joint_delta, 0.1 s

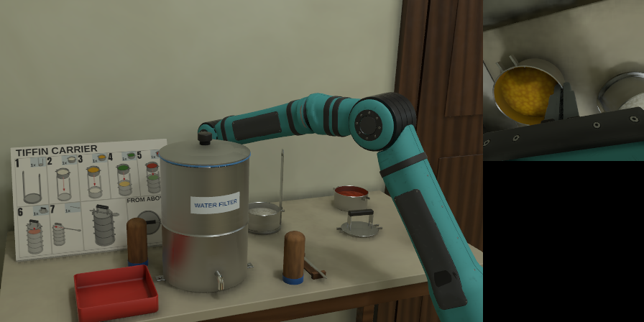R joints -33 27 81 0 72 -154, 774 462 51, 0 0 -100, 11 -99 0, 2. Base. Camera -800 772 679, 93 -23 -29, -24 -97 2

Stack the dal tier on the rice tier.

R500496486501518499498 B500500500
